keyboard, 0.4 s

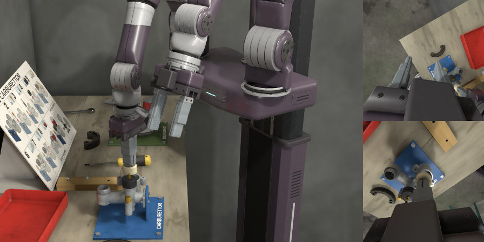R -134 621 1232, 0 100 0, 53 -1 85, 1. L -34 430 997, -26 91 -32, -78 0 63, 49. Base. Camera 1583, 0 39 92, 100 0 0

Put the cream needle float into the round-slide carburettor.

R> d2 f12 s1 x1
